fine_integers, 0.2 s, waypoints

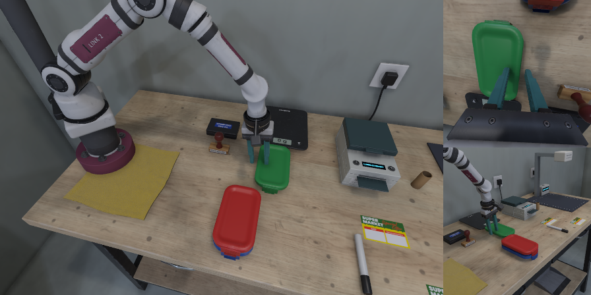R 390 -297 33, 10 -10 -99, -70 70 -14, 32. Camera 53 -642 567, 36 60 -72, 86 -52 -1
38977,-29748,3308,-11826,28451,-2015,3211

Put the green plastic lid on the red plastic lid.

38975,-29750,3308,-11826,28451,-2015,11
